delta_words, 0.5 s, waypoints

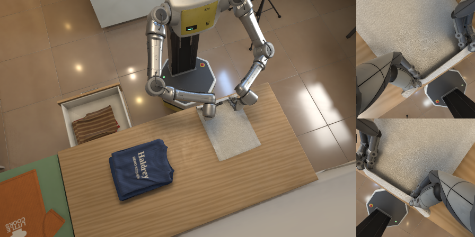R 194 1629 647, -18 61 77, 29 78 -55, 2, tips 16 38 136, 25 55 136, 6 57 137, -11 51 132. L 360 1631 705, -34 61 72, -12 -79 61, 0, tips 17 -39 136, 27 -54 136, 6 -55 136, -12 -52 131. Base. Camera 2459, 0 94 33, 100 0 0

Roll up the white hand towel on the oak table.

R left 1 up 1 near 3 tipnear 14 tipright 5 open 7t500501498i500511499m500506499r500511500 L right 2 up 1 near 3 tipnear 14 tipright 5 open 10t500501498i498490500m501491499r500489500 B500500500
